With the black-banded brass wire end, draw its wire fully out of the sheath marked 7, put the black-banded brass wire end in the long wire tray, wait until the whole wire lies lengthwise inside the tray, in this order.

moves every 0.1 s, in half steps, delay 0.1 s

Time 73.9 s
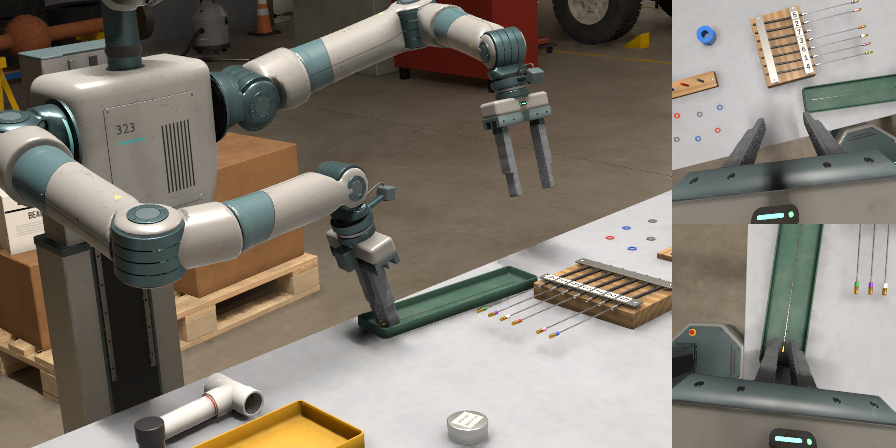C518 R512684672525595517557500418019e427622610 L583650733516595475417499444070e536581828

hold
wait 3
R496482500
R495466499500500500503
R491444496
R487428494500500500513
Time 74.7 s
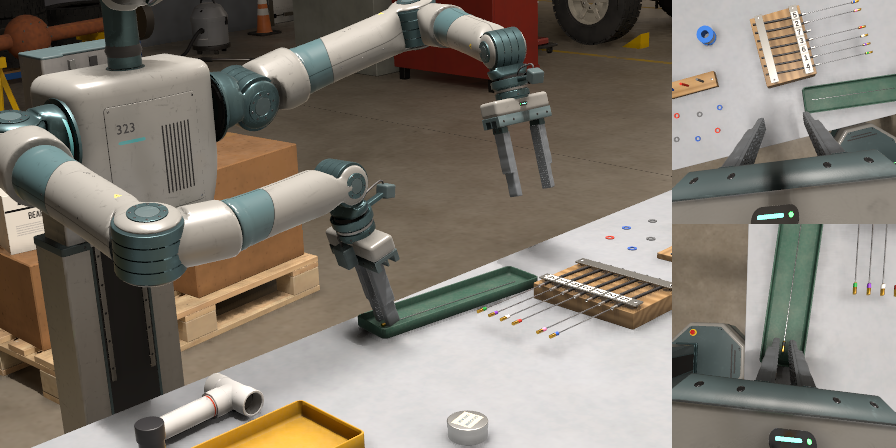C518 R512682672525595517556500417019e427621609 L583650733516595475417499444070e536581828

R484418493
R486412492500498500526
R485412495
R487412494500500500512
R488426495
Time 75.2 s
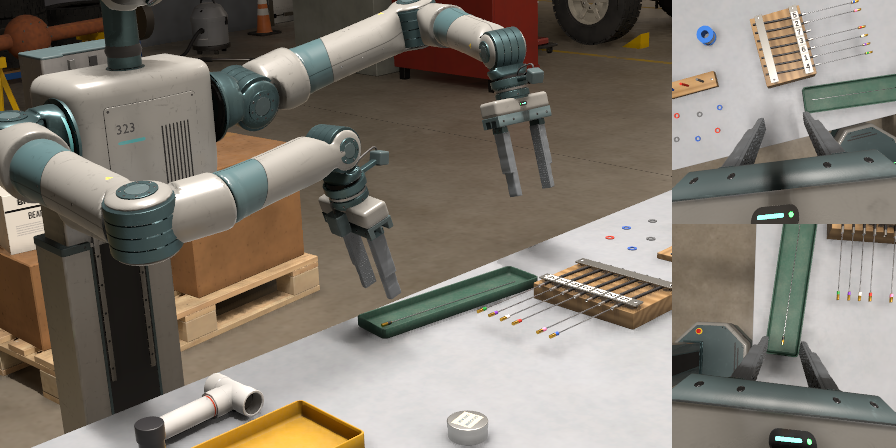C518 R509667670525595517557500418058e426612607 L583650733516595475417499444070e536581828

R490440494
R493464495
R495480499
hold
hold
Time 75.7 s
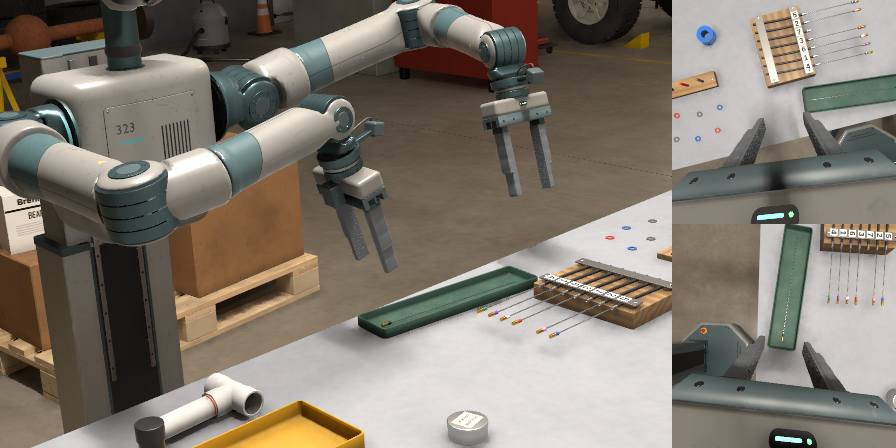C518 R508656670525595517557500418070e425606606 L583650733516595475417499444070e536581828

hold
hold
hold
R497498499
hold
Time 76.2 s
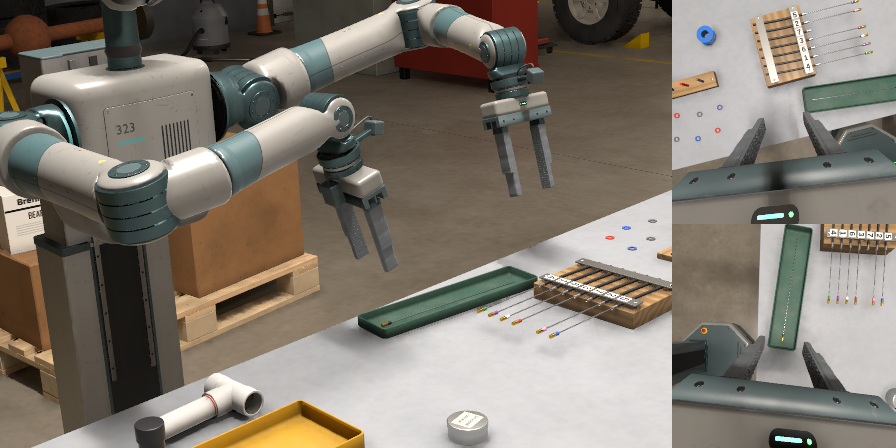C518 R508656670525595517557500418070e425605606 L583650733516595475417499444070e536581828

hold
hold
hold
hold
hold
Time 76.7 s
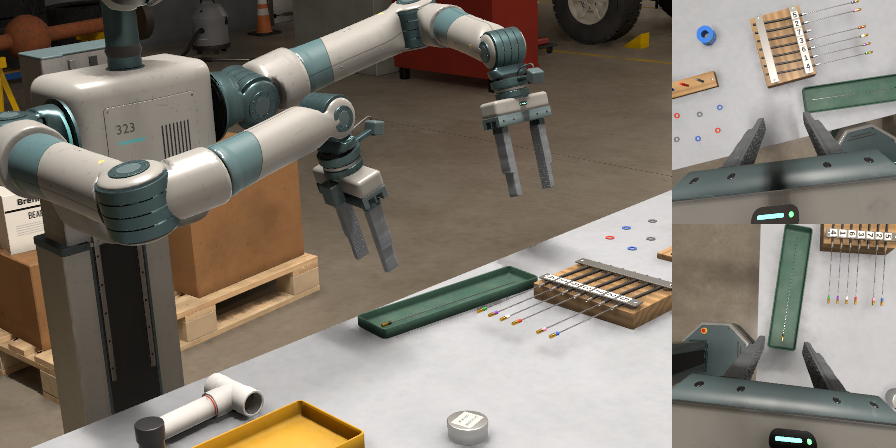C518 R508656670525595517557500418070e425605606 L583650733516595475417499444070e536581828

hold
hold
hold
hold
hold
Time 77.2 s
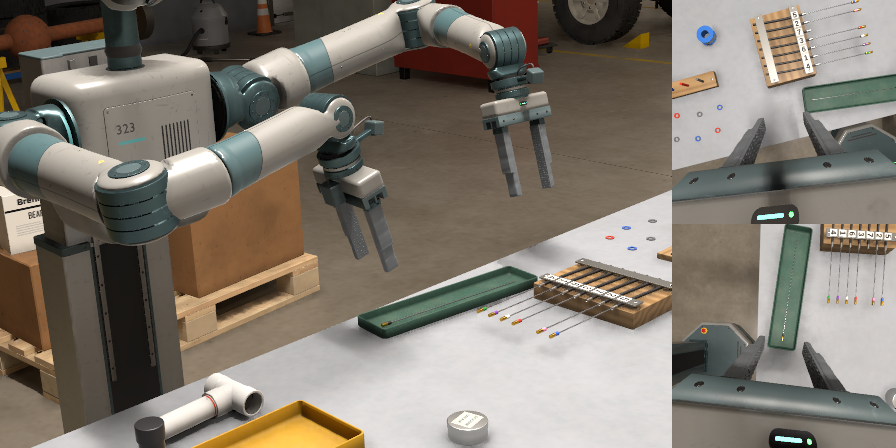C518 R508656670525595517557500418070e425605606 L583650733516595475417499444070e536581828

done
